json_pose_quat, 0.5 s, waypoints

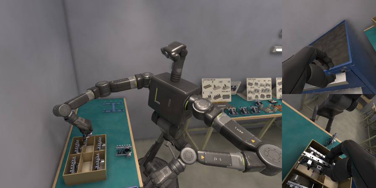R 509 -234 1001, 2 -9 -100, -87 48 -6, 9, tips 15 34 124, 24 57 126, 6 58 125, -10 43 56, -22 42 51. L 421 274 1017, 33 -7 -94, -92 19 -34, 16, tips 15 -31 125, 23 -62 125, 6 -62 125, -10 -40 66, -22 -39 59. Base. Camera 706 464 1686, -59 -63 -50, -76 65 8
{"right": {"position": [0.509, -0.234, 1.001], "rotation": [0.014, 0.506, -0.862, 0.041], "gripper": 0.009, "thumb": [0.015, 0.034, 0.124], "index": [0.024, 0.057, 0.126], "middle": [0.006, 0.058, 0.125], "ring": [-0.010, 0.043, 0.056], "little": [-0.022, 0.042, 0.051]}, "left": {"position": [0.421, 0.274, 1.017], "rotation": [0.109, -0.621, 0.765, -0.133], "gripper": 0.016, "thumb": [0.015, -0.031, 0.125], "index": [0.023, -0.062, 0.125], "middle": [0.006, -0.062, 0.125], "ring": [-0.010, -0.040, 0.066], "little": [-0.022, -0.039, 0.059]}, "base": [0.000, 0.000, 0.000]}

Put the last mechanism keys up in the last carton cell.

{"right": {"rotation": [0.014, 0.506, -0.862, 0.037], "gripper": 0.000, "thumb": [0.017, 0.057, 0.115], "index": [0.021, 0.044, 0.121], "middle": [0.005, 0.047, 0.120], "little": [-0.021, 0.041, 0.051]}, "left": {"position": [0.421, 0.273, 1.017], "rotation": [0.110, -0.621, 0.765, -0.132], "gripper": 0.015, "index": [0.023, -0.061, 0.125], "middle": [0.006, -0.063, 0.125], "ring": [-0.010, -0.040, 0.065], "little": [-0.021, -0.039, 0.059]}, "base": [0.000, 0.001, 0.012]}
